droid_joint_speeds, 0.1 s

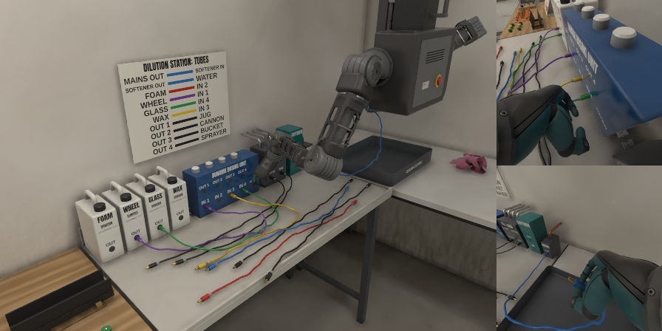R joints 38 111 -74 126 117 -25 -2, 324 -394 275, -22 41 -89, 97 10 -20, 1, tips 20 36 106, 19 59 108, 6 46 63, -10 44 56. L joints -2 31 -23 104 3 -83 131, 464 299 82, 38 -31 -87, 2 -94 34, 13, tips 17 -27 107, 18 -67 108, 7 -44 74, -10 -41 66. Torso joints 546. Base. Camera -599 1339 789, 68 -62 -39, -68 -73 -3

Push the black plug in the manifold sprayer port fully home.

[-0.01, -0.02, 0.00, -0.02, -0.01, 0.01, 0.00, 1.00, 0.000, 0.000, 0.000, 0.000, 0.000, 0.000, 0.000, 0.000, 0.000, 0.000, 0.000, 0.000, 0.22, -0.47, -0.31, -0.14, -0.33, -0.33, 0.17, 0.86, 0.000, 0.000, 0.000, 0.000, 0.000, 0.000, 0.000, 0.000, 0.000, 0.000, 0.000, 0.000, 0.009, 0.000, 0.000, 0.00]
